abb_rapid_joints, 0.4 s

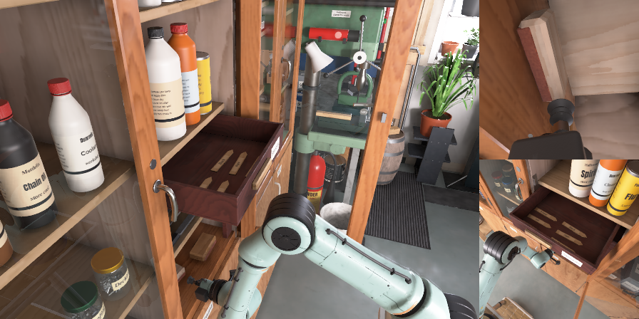R joints -4 54 3 112 17 -67 -99, 923 -108 984, 97 -17 -17, 17 0 99, 0. Camera 523 510 1856, 30 -80 -52, -94 -35 0
MoveAbsJ [-3.7,53.9,3.2,111.9,17.1,-67.4,-98.6], vmax, fine, tool0;
g_MoveTo 0.0;

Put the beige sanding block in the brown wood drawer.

MoveAbsJ [-3.4,58.3,3.7,103.3,17.0,-63.5,-100.4], vmax, fine, tool0;
